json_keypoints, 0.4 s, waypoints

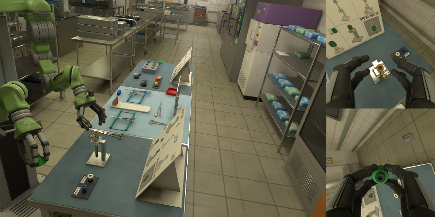R 617 -291 222, 65 -22 -72, -74 -1 -67, 13, tips 19 -14 146, 18 15 146, -18 12 145, -18 -12 146. L 589 24 203, 66 -18 -73, -26 -96 0, 52, tips 18 34 146, 18 -34 147, -18 -33 147, -18 34 147. Base. Camera 1236 -706 792, -36 82 -45, 89 45 10
{"right": {"points": [538.7, -263.8, 308.8, 629.5, -290.6, 233.3, 604.9, -291.0, 211.0], "thumb": [19.2, -14.3, 146.0], "index": [18.4, 14.9, 146.0], "middle": [-18.4, 12.4, 145.4], "ring": [-18.4, -12.5, 145.8]}, "left": {"points": [510.3, 45.9, 291.2, 579.8, -10.4, 203.5, 598.7, 58.9, 203.4], "thumb": [18.4, 33.9, 146.5], "index": [18.4, -33.9, 146.5], "middle": [-18.4, -33.5, 146.6], "ring": [-18.4, 33.6, 146.7]}, "base": [0.0, 0.0, 0.000]}

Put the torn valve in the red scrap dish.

{"right": {"points": [537.6, -264.7, 308.7, 623.6, -291.5, 228.8, 608.7, -291.8, 215.4], "thumb": [18.3, -7.8, 143.4], "index": [18.4, 5.0, 142.1], "middle": [-18.4, 2.5, 141.7], "ring": [-18.4, -1.7, 141.6]}, "left": {"points": [524.5, 43.2, 270.0, 595.6, -7.3, 182.3, 611.3, 50.4, 182.1], "thumb": [18.4, 27.5, 146.5], "index": [18.4, -27.3, 146.6], "middle": [-18.4, -26.9, 146.7], "ring": [-18.4, 27.0, 146.7]}, "base": [-0.7, 0.4, 0.000]}
